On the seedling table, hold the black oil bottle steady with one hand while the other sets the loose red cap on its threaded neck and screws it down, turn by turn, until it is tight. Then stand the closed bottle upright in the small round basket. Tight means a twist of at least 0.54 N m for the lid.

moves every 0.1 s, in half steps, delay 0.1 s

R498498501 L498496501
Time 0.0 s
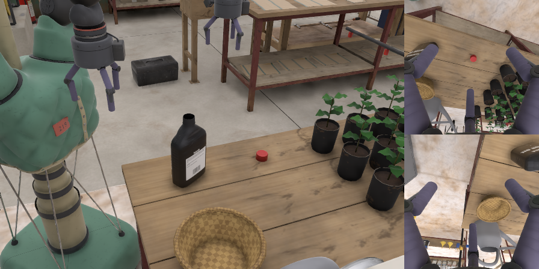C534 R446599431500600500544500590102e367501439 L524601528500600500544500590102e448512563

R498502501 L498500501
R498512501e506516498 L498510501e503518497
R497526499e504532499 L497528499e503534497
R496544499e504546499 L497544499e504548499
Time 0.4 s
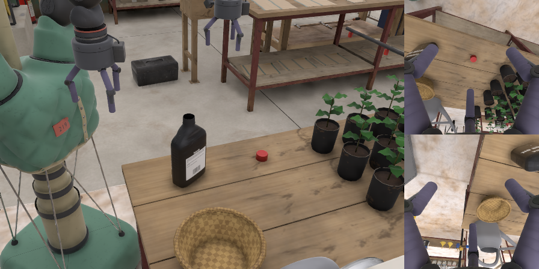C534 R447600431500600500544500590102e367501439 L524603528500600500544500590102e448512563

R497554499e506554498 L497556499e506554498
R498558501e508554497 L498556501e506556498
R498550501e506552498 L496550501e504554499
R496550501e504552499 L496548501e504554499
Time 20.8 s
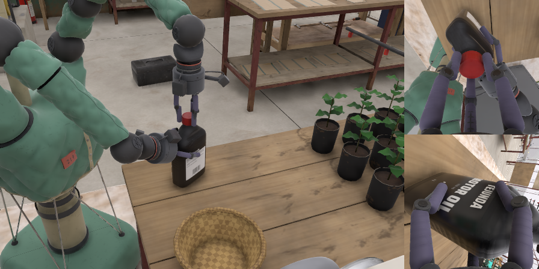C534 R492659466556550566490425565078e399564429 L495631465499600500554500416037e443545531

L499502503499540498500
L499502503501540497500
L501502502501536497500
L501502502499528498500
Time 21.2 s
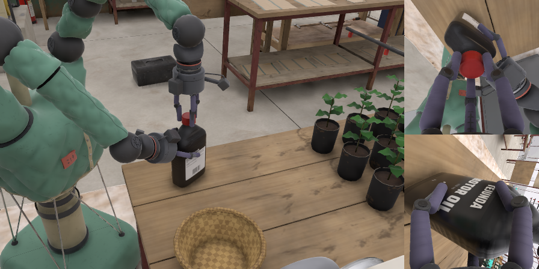C534 R492659466557550565491425565078e398564430 L495631465499600500534500406037e443545531

L499502503499522498500
R498498501500500500500 L498498501500498500500
L498498501500492500500
hold
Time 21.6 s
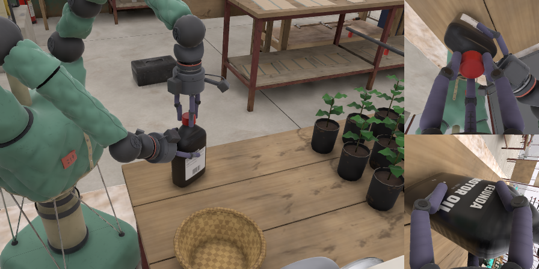C534 R492659466557550565491425565078e398564430 L495631465499600500528501404037e443545531

hold
hold
L499498503500496500528
hold
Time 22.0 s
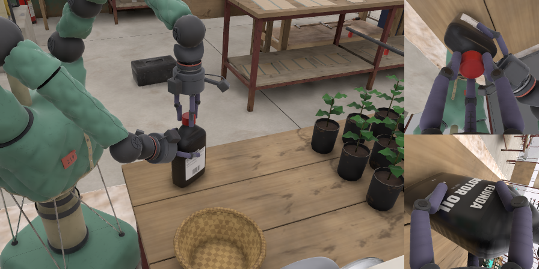C534 R492659466557550566490425565078e398564429 L495631465499600500529501404037e443545531

hold
hold
hold
hold
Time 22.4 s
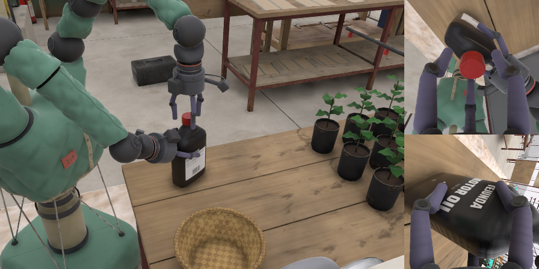C534 R492659466557550565491425565078e398564430 L495631465499600500530501405066e443545531

L498494501
L498484501
L499470503
L498444507
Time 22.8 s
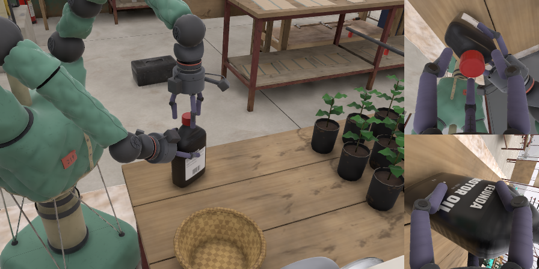C534 R492659466557550565491425565078e398564430 L495630465499600500530501405066e443545531

R499494503 L498424513
R500486500 L495406527
R501472497 L494398542
R504450482500504500500 L493392558
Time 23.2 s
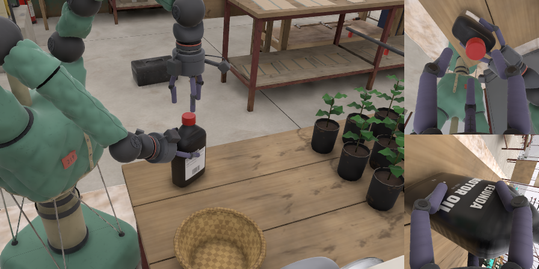C534 R492659466557550565491425565078e398564430 L495617468499600500530501405066e440542534

R506434464499508498500 L492394568
R511424437499514498500 L492398573
R517422417499518498500 L491400571
R523424403499520498500 L491410565
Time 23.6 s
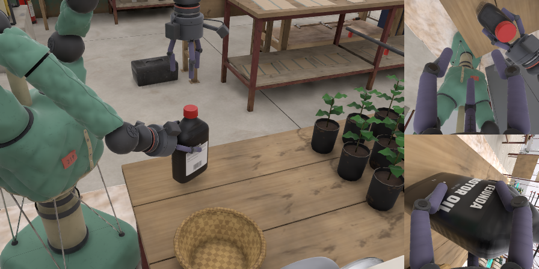C534 R494648459561550562495425566078e394558429 L494598480499600500530500405066e435535543

R525430396499522498500 L492420556
R525436389501522497500 L494442542
R524446388501522497500 L495460527
R523460386499524498500 L496478514
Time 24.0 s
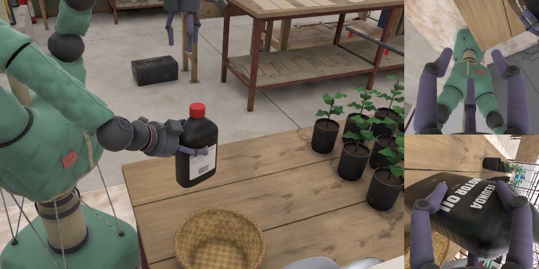C534 R499637440569550553504425566078e389554426 L492585489499600500530500405066e431532550

R524472383500524500500
R527482380500524500500
R529490377499524498500
R527494378499522498500
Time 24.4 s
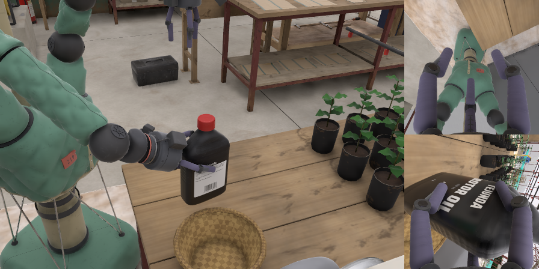C534 R504633418575550543513425565078e388556421 L492584490499600500530501405066e430531551

R526494381499522498500
R525494389499522498500
R522494405499520498500
R514494431499514498500
